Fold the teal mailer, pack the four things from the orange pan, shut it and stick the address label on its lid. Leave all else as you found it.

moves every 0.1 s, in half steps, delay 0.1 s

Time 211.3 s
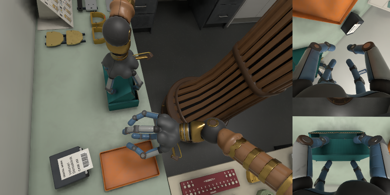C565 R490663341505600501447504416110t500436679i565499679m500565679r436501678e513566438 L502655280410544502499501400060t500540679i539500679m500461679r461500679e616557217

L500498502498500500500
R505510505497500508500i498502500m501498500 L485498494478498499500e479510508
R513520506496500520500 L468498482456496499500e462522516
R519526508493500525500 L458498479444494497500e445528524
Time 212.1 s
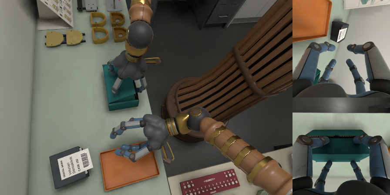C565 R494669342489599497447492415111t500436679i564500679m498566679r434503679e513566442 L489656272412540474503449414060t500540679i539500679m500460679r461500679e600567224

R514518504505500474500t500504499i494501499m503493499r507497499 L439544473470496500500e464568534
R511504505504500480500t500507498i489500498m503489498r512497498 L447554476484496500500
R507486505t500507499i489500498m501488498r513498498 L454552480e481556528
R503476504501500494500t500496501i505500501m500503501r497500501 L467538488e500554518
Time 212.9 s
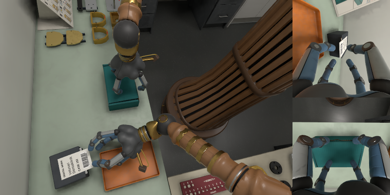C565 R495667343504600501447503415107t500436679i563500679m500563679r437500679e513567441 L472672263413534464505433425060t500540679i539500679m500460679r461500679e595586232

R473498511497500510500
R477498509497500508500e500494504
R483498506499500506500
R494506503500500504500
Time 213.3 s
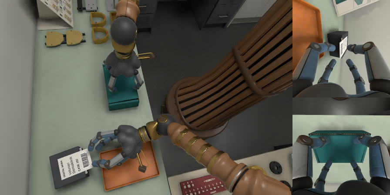C565 R489667345498600499447498415108t500436679i563500679m500563679r436500679e513565443 L472672263413534464505434425060t500540679i539500679m500460679r461500679e595585232

R500516504
R502520504
R502520502
R502518502
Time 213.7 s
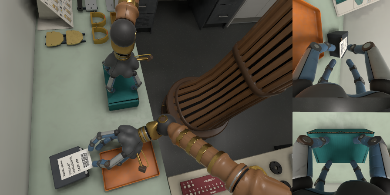C565 R488670345497600499447498415108t500436679i563500679m500563679r436500679e514568442 L472672263413534464505434425060t500540679i539500679m500460679r461500679e595586232

R502516502
hold
R504504502
Ri501500500
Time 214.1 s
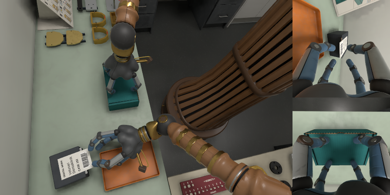C565 R488673345497600499447498415108t500436679i563500679m500563679r436500679e514569442 L472672263413534464505434425060t500540679i539500679m500460679r461500679e595586232

hold
R502500502t500502500i498500500m500498500r502500500 Lt500498500i498500500m500501500r502500500
R502486502t500508500i492500500m500492500r508500500 L496500502t500492500i493500500m500507500r508500500
R502468502t500512500i488500500m500488500r512500500e497480496 L490500499t500488500i489500500m500511500r512500500
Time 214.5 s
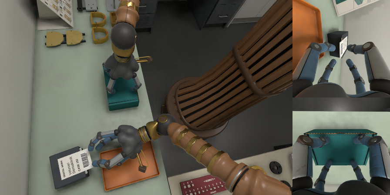C565 R488672345497600499447498415102t500439679i561500679m500561679r439500679e514569442 L471672263413534464505434425055t500537679i537500679m500462679r463500679e595586232

R494448501500500498500t500512500i488500500m500488500r512500500 L488500499t500488500i488500500m500511500r512500500
R482438498500500496500t500512500i488500500m500488500r512500500 L490500497t500495500i495500500m500505500r506500500
R459442493501500490500t500512500i488500500m500488500r512500500 L490502497t500497500i495500500m500505500r504500500
R435454486504500484500t500512500i488500500m500488500r512500500 L488502499500502500500t500497499i497500499m500503499r504500498
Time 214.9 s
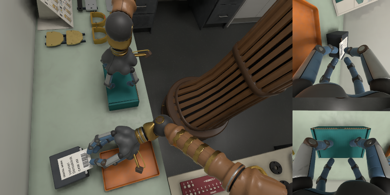C565 R483660344500600500447500415071t500456679i546500679m500546679r454500679e513563441 L468673262413534464505434425035t500526679i527500679m500472679r474500679e594586233

R425464485504500482500t500513500i488500500m500488500r512500500e501498422 L486504496t500493497i490500496m500509496r510500495
R429468486504500484500t500513500i487500500m500487500r512500500 L487504494t500499500i499500500m500501500r501500500
R447474490503500490500t500513500i487500500m500487500r513500500 L488504499t500502501m500500501r497500502
R470482496503502494500t500513500i487500500m500487500r513500500 L490502499m500498502
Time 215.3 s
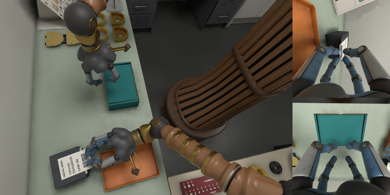C565 R469653340513599503448509415039t500472679i530500679m500531679r468500679e514563426 L465675261413535465504434425028t500523678i523500678m500476678r477500678e592587234

R488490501t500506499i488500499m500488499r513500499 L488502499
R498496504500500502500t500505499i493500499m500493499r506500499 L484502496
L490502497
Rt500508497i491500495m500491495r508500495 L498500500
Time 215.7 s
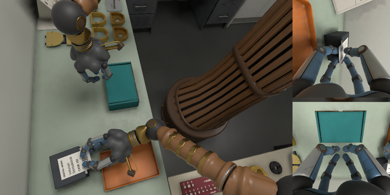C565 R467652340514599503447510416020t500481678i520500679m500520679r479500679e514563424 L462676260413534465504434425030t500524679i524500679m500475679r475500679e591588236

Rt500500499i498500499m500498499r501500499
Rt500504497i492500496m500492496r508500496
Rt500507496i487500493m500487493r513500494
Rt500512494i482500490m500482490r518500490
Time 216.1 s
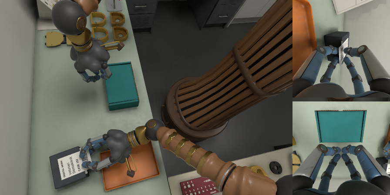C565 R467652340514599503447510416004t500488675i511500674m500511674r489500674e514562424 L462676259413535465504434425030t500524679i524500679m500475679r475500679e591588235

Ri487500492m500486492 Lt500495500i495500500m500505500r505500500
Rt500493504i508500505m500508505r492500505
Ri509500505m500509505 Lt500495500i495500500m500505500r506500500
Lt500495500i495500500m500505500r506500500
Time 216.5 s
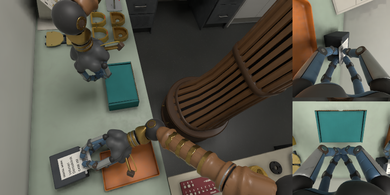C565 R467652340514599503447510416013t500483678i515500677m500515677r484499677e514562424 L462676259413535465504434425020t500519679i520500679m500480679r480500679e591588235

Lt500495500i495500500m500505500r506500500
Lt500495500i495500500m500506500r506500500
Lt500495500i494500500m500506500r506500499
Lt500495500i494500500m500506500r507500499
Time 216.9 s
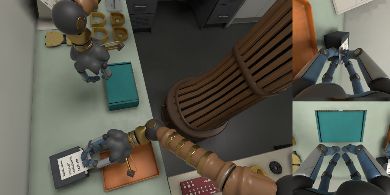C565 R467652340514599503447510416018t500481679i519500679m500519679r481499678e514562424 L462676260413535465504434425008t500513679i515500679m500485680r486500680e591588235

Lt500500499i494500499m500507499r502500499
Lt500496497i494500496m500506496r506500496
L500498502t500488493i484500489m500516489r517500489
Lt500481489i475500483m500525482r527499482
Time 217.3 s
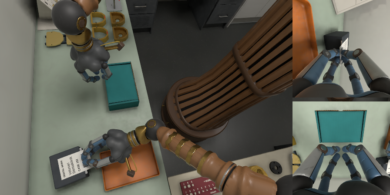C565 R467652340514599503447510416018t500481679i519500679m500519679r481499678e514563424 L462676260413534465504434425004t500512678i512500679m500489679r488501679e591588236

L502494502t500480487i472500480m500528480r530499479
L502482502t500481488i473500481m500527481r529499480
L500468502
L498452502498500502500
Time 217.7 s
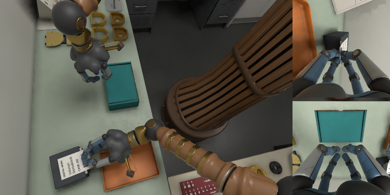C565 R466653340514599503447510416018t500481679i519500679m500519679r481499678e514563424 L461673259413535465504434425001t500508677i512498679m501488679r490499678e591586235

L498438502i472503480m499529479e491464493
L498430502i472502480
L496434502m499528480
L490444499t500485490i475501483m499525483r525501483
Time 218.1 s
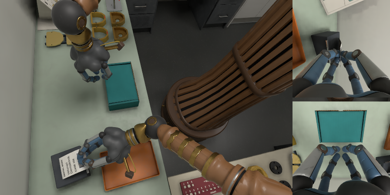C565 R467652340514599503447510416018t500481679i519500679m500519679r481499678e514562425 L460661259413534465504433426000t500508677i511499678m501489678r490499678e591577232

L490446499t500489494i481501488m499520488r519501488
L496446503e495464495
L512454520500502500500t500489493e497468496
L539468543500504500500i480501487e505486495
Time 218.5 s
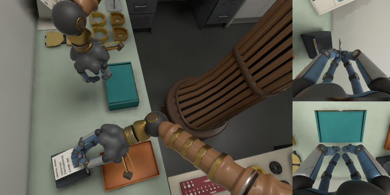C565 R466652340514599503447510416018t500481679i519500679m500519679r481499678e514562424 L459650260413534465504433425000t500509678i511499678m501489678r490499678e591569230

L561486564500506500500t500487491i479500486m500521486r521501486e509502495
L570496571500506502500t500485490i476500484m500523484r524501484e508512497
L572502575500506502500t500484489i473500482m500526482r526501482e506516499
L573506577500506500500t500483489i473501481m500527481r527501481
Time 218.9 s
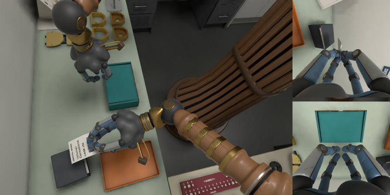C565 R467652340514599503447510416018t500481679i519500679m500519679r481499678e514563424 L474648275411534469500434425000t500509677i511499678m501489678r490499678e594570228

L573506577500506500500
L575506577498506500500
L576504575498506502500
L575504577500506502500e493530511
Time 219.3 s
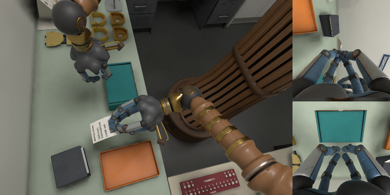C565 R467652340514599503447510416018t500481679i519500679m500519679r481499678e514563424 L490649291410534473497433426000t500509677i510499678m501489678r490499678e595575229

L573506579500506500500
L569506583500506500500
L556508587500506500500
L538510589500504500500
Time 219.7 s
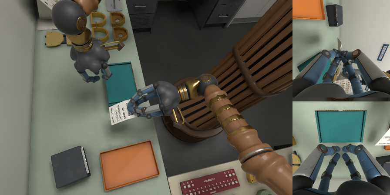C565 R467652340514599503447510416018t500481679i519500679m500519679r481499678e514563424 L504651309409535478493434426000t500509677i510499678m501490678r490499678e592583233

L517510591500502502500
L500512589t500485490i475500483m499525483r525501483e448550562
L488514587t500486491i478500485m499523485r522501485e448544566
L482514586t500488493i481500488m499520488r519501488e452544569
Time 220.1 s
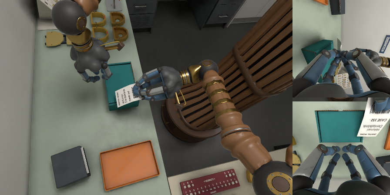C565 R467652340514599503447510416018t500481679i519500679m500519679r481499678e514563424 L505654328408534479493434426000t500509677i511499678m501489678r490499678e581595246

L480512584
L478510580500502500500m499520487
L482510566
L491508545t500486491i478501485m500522485r522500485
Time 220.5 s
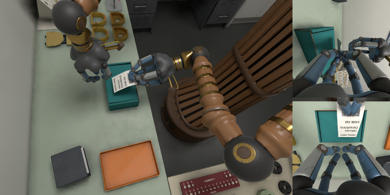C565 R467652340514599503447510416018t500481679i519500679m500519679r481499678e514563424 L500657345408534479492433426000t500509678i511499678m501489678r490500678e573603261

L495502526t500487491i479501486m500521486r521500486
Lt500488492i481500487m499519487r520500487
L502498502
hold
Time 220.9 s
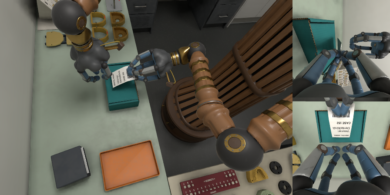C565 R467652340514599503447510416018t500481679i519500679m500519679r481499678e514563424 L499657348408534479492434426000t500510677i511500678m501489678r490500678e572604263

Lt500488493
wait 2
L502500500
hold
L502498500
hold
L502498500
hold
